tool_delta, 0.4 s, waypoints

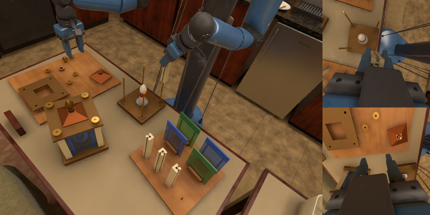R -291 543 706, 0 100 0, 66 0 75, 45. L 84 481 630, -33 88 35, 67 -5 74, 26. Base. Camera 765, 10 77 63, 99 -13 0

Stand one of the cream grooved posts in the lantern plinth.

R500500500 L458499589505494502474 B500500500
